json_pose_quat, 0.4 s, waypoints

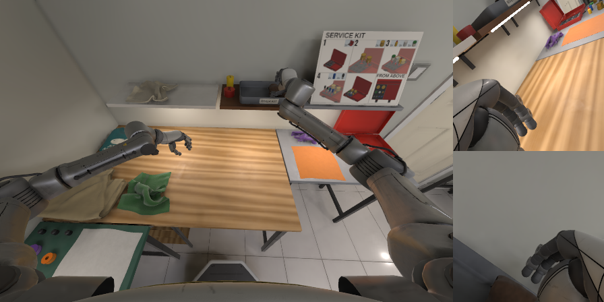R 869 -256 394, 67 -3 -75, 75 -3 67, 48, tips 13 19 134, 25 83 136, 6 83 135, -11 83 131. L 642 213 173, 11 -13 -98, -64 75 -17, 35, tips 14 -25 134, 25 -76 135, 6 -77 135, -11 -77 132. Base. Head 0 48. Camera 136 0 737, 66 0 -75, 0 -100 0
{"right": {"position": [0.869, -0.256, 0.394], "rotation": [0.256, 0.675, 0.647, 0.247], "gripper": 0.048, "thumb": [0.013, 0.019, 0.134], "index": [0.025, 0.083, 0.136], "middle": [0.006, 0.083, 0.135], "ring": [-0.011, 0.083, 0.131]}, "left": {"position": [0.642, 0.213, 0.173], "rotation": [0.028, -0.342, 0.936, -0.082], "gripper": 0.035, "thumb": [0.014, -0.025, 0.134], "index": [0.025, -0.076, 0.135], "middle": [0.006, -0.077, 0.135], "ring": [-0.011, -0.077, 0.132]}, "base": [0.000, 0.000, 0.000], "head": [-0.002, 0.839]}

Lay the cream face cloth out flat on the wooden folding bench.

{"right": {"position": [0.810, -0.251, 0.483], "rotation": [0.157, 0.704, 0.676, 0.152], "middle": [0.006, 0.083, 0.134]}}
